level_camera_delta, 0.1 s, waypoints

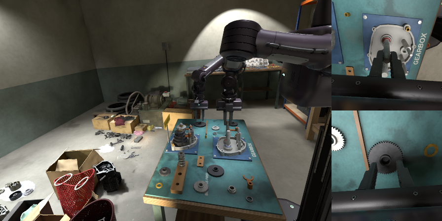R 181 461 1011, 0 100 0, -97 0 25, 36. L 275 378 751, 0 100 0, 97 0 -25, 13. Base. Camera 508, -4 35 94, 99 10 0

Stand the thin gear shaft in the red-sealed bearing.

R501499499500499500500 L499501498499500500494 B500499500
